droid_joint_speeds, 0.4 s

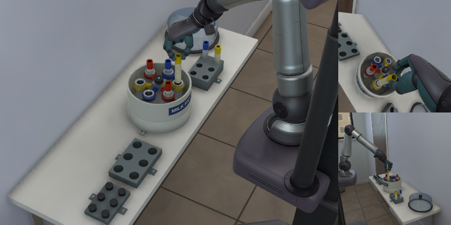R joints 14 15 -10 114 -124 -43 83, 485 -59 244, 2 1 -100, 82 57 2, 13, tips 15 34 124, 24 62 125, 6 61 125, -10 43 56, -22 42 51. Torso joints 717. Base. Camera -320 1060 1365, 43 -56 -71, -80 -60 0

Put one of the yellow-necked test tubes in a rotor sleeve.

[0.08, 0.24, 0.08, 0.08, 0.34, 0.16, -0.43, 1.00, 0.000, 0.000, 0.000, 0.000, 0.000, 0.000, 0.000, 0.000, 0.000, 0.000, 0.000, 0.000, 0.000, 0.000, 0.000, 0.000, 0.000, 0.000, 0.000]
